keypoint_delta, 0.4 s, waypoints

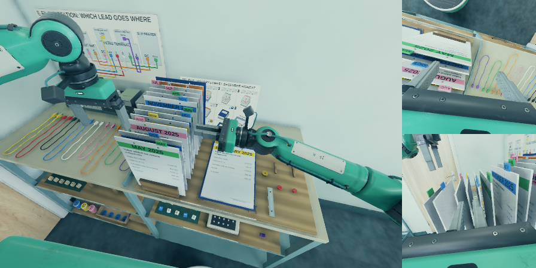R -7 375 398, -97 0 24, 24 2 97, 15. L -259 300 344, 0 100 0, -99 0 16, 110. Base. Camera 678, 0 70 71, 100 0 0

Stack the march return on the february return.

R492501501500499501500497501 L500500500 B500500500
